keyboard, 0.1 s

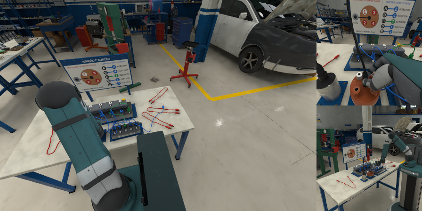R -479 713 462, -60 80 4, 6 0 100, 1, tips 15 35 123, 16 58 125, 7 45 64. Base. Head -103 45. Camera 1628, 0 71 71, 100 0 0

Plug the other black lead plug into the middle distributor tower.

> f2 x1 thumb 0 -5 3 index -1 5 3
